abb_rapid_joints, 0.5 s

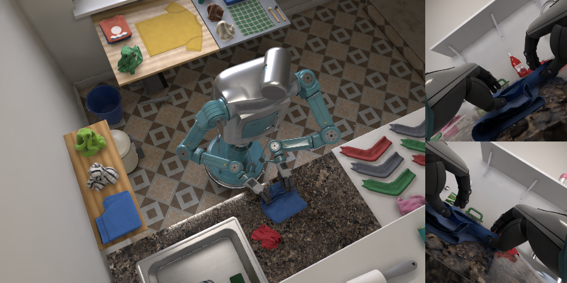R joints 6 34 -34 125 -40 -32 73, 487 -126 949, 72 30 -62, 64 7 77, 15, tips 16 33 124, 21 63 125, 4 64 125. L joints 74 13 -116 113 -27 -103 116, 477 -12 954, 76 -16 -63, -64 -4 -77, 25, tips 15 -27 124, 21 -67 125, 4 -66 126. Torso joints 318. Base. Camera 709 -567 2539, -36 18 -92, 39 92 3
T_ROB_R: MoveAbsJ [5.9,34.0,-34.5,124.6,-39.5,-32.5,72.5], vmax, fine, tool0;
T_ROB_R: g_MoveTo 15.4;
T_ROB_R: Set_thumb [15.5,33.2,123.5];
T_ROB_R: Set_index [20.9,63.2,125.1];
T_ROB_R: Set_middle [4.3,64.0,125.1];
T_ROB_L: MoveAbsJ [74.1,13.1,-115.6,113.4,-27.4,-103.0,115.6], vmax, fine, tool0;
T_ROB_L: g_MoveTo 24.7;
T_ROB_L: Set_thumb [15.3,-26.9,124.3];
T_ROB_L: Set_index [21.0,-66.7,125.0];
T_ROB_L: Set_middle [4.1,-66.3,125.7];
Set_torso [318.1];
Set_base [0.0,0.0,0.0];

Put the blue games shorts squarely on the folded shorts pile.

T_ROB_R: MoveAbsJ [8.0,40.7,-37.7,131.9,-30.5,-40.6,69.6], vmax, fine, tool0;
T_ROB_R: g_MoveTo 23.4;
T_ROB_R: Set_thumb [15.6,27.1,124.4];
T_ROB_R: Set_index [20.9,66.2,125.1];
T_ROB_R: Set_middle [4.3,66.2,124.9];
T_ROB_L: MoveAbsJ [72.8,15.2,-111.6,120.2,-25.1,-103.2,110.3], vmax, fine, tool0;
T_ROB_L: g_MoveTo 24.3;
T_ROB_L: Set_thumb [15.3,-26.7,124.2];
T_ROB_L: Set_index [21.1,-67.0,125.3];
T_ROB_L: Set_middle [4.1,-66.4,125.8];
Set_base [0.1,0.0,0.0];
